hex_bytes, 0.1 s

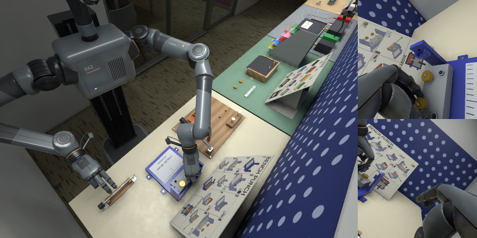R -266 735 223, 37 87 -33, 65 -49 -58, 96, tips 17 -13 122, 29 106 123, 6 107 125, -13 40 67. L 85 811 286, 19 98 1, -8 1 100, 18, tips 17 -28 123, 25 -64 125, 6 -62 125, -14 -42 57. Base. Camera 874, 3 80 59, 100 -4 0

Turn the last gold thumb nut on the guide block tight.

800800800800800800000800800800800800800800800800800800800800800800800800800F847EB8B584180D76883680079B832800800800800800800
